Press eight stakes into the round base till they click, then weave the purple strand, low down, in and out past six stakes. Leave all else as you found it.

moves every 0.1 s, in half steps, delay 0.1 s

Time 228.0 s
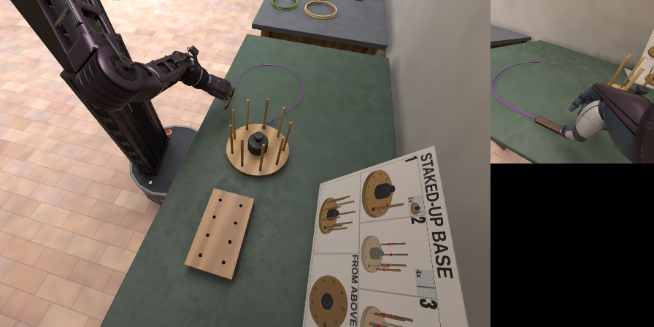C559 R484641408513589544596499472017t512519605i513560605m505536563r492534556l482532550e438571337

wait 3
R499500502
hold
R499508502
R501516503
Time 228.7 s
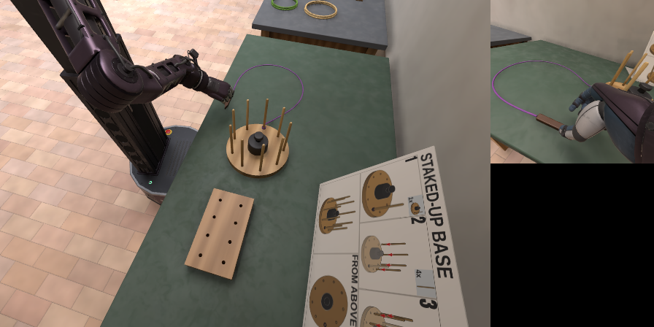C559 R484642408514588545596499472017t512519605i513560605m505536563r492534556l482532550e438572338

R500530504
R498538504
R498538504
R499530502
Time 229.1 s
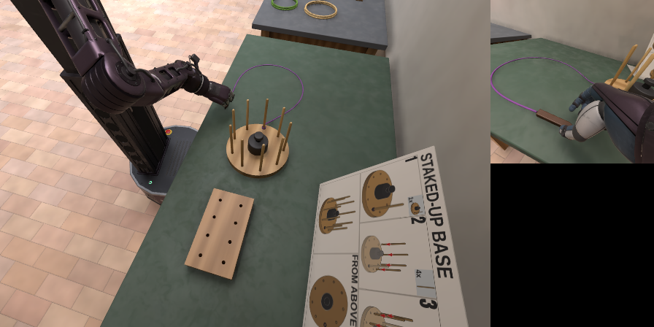C559 R483649408514588545596499472017t512519605i513560605m505536563r492534556l482532550e437577341

R499522502e503506508
R500518500
R501510503
hold
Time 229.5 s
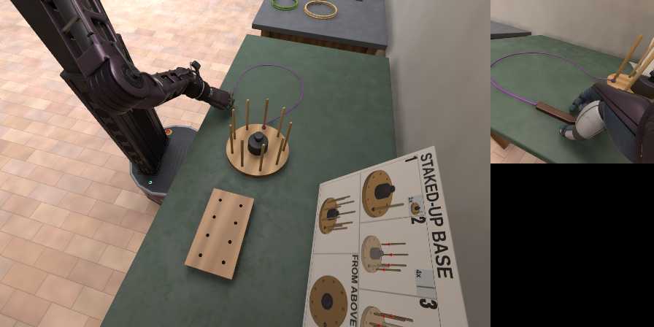C559 R484653408514588545596499472017t512519605i513560605m505536563r492534556l482532550e438578342

R499500502
Rt500505500i500496500
hold
Rt500505500i500496500
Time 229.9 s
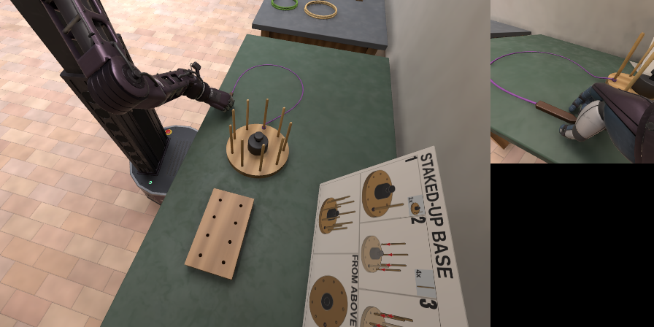C559 R484654409514588545596499472013t513522605i513558605m505536563r492534556l482532550e438578342

Rt500504500i500495500
Rt500504500
Rt500504500i500495500
Rt500504500i500495500
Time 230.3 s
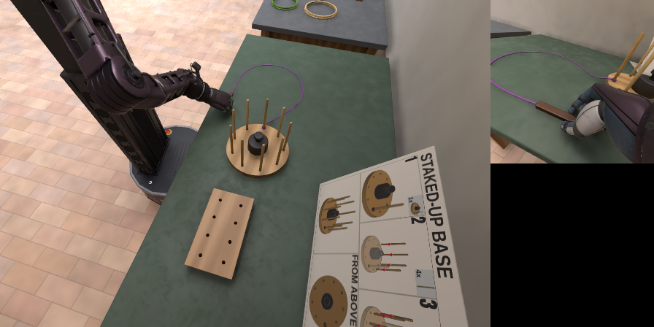C559 R484654409514588545596499472007t513526605i513553605m505536563r492534556l482532550e438578342

Rt500504500i500495500
Rt500503499i500496499
Rt501512495i502488495m500500498r500500498l501501499
Rt502521492i504480491m500500497l501500498
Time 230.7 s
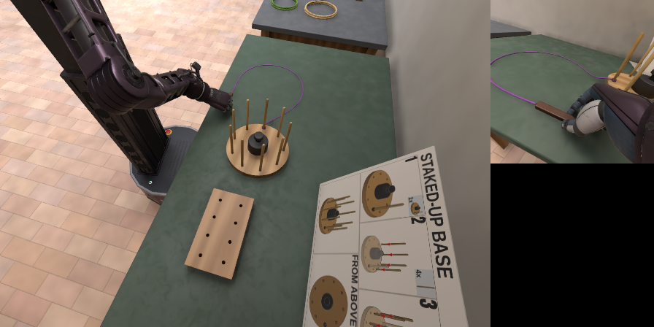C559 R484654408514588545596499472003t513528604i513550605m505536563r492534556l482533550e438578342

Rt502523490i504478490r500500497
R499498502t503523490m500500497l501500498
R499486502498498499500m500500497r500500498l501500498
R500472500496496498500t503522491r500500498
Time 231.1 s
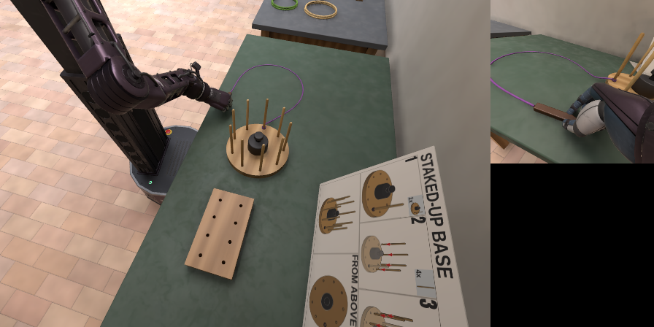C559 R483653409514588545596499472001t512529604i514550605m505537559r492533553l483533548e438578342

R503452499492492499500i503478489m500500497r500500498l500500498
R505438498490490498500
R507446494485486495500m500500497r500500498l500500498
R509462495480480491500e516468489
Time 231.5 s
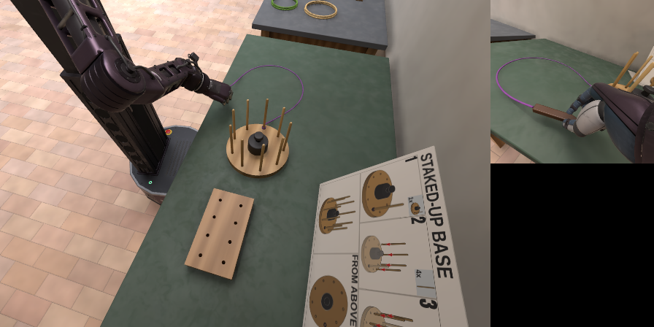C559 R484642407513591539598495480001t512529604i515550605m505537556r492533551l482533545e439572338

R512470492476476489500t504522491i503478490m500500498r500500498l500501498e519466491
R514466489475474491500
R515464485474476490500
R515464485474474490500m500501499r500501499l500501499
